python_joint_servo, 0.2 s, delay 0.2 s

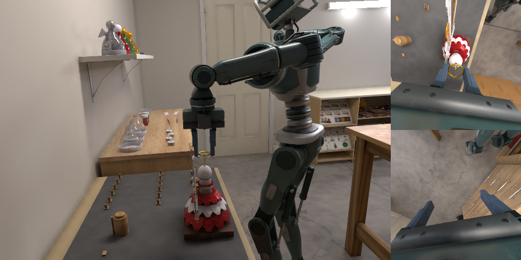R joints 42 119 -24 130 -60 91 -156, 248 -397 1186, 0 0 -100, 0 100 0, 110. L joints 78 143 -92 96 -82 79 -96, 4 665 1046, 1 1 -100, -74 -67 -2, 35. Torso joints 482. Base. Camera -447 1228 1306, 63 -73 -26, -77 -64 -5
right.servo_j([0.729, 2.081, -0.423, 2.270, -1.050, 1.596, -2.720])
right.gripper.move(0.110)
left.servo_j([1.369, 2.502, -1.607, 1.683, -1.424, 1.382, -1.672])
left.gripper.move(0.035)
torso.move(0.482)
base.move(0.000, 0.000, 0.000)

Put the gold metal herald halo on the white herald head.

left.servo_j([1.378, 2.496, -1.634, 1.684, -1.434, 1.361, -1.668])
left.gripper.move(0.030)
